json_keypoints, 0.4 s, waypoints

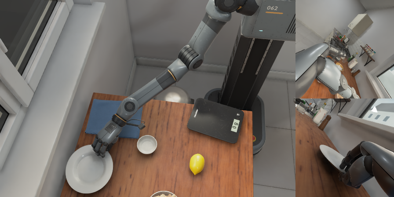R 605 -640 36, 48 -28 -83, 72 -42 55, 8, tips 17 34 122, 24 57 124, 6 59 124, -13 57 121. L 562 3 438, 27 -95 -13, -96 -28 -2, 96, tips 17 13 122, 29 -106 124, 6 -107 125, -18 -107 121. Camera 987 -325 1167, -50 -14 -85, -17 98 -6
{"right": {"points": [547.6, -606.7, 135.5, 595.0, -634.2, 27.9, 614.8, -645.9, 43.1], "thumb": [17.3, 34.0, 122.2], "index": [24.4, 57.1, 123.5], "middle": [5.6, 59.2, 124.5], "ring": [-13.5, 57.1, 120.8]}, "left": {"points": [529.3, 117.3, 454.2, 506.5, -12.9, 437.1, 618.0, 19.0, 439.1], "thumb": [16.8, 12.6, 122.0], "index": [29.1, -105.9, 123.5], "middle": [5.6, -106.9, 124.6], "ring": [-18.0, -107.0, 121.0]}}

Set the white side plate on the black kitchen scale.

{"right": {"points": [544.8, -605.8, 187.4, 605.9, -641.1, 89.9, 618.9, -648.9, 102.9], "thumb": [18.0, 46.9, 118.4], "index": [23.2, 47.6, 121.2], "middle": [5.6, 53.4, 122.3], "ring": [-13.5, 55.8, 120.0]}, "left": {"points": [528.2, 118.6, 454.5, 505.4, -11.7, 437.5, 616.9, 20.2, 439.6]}}
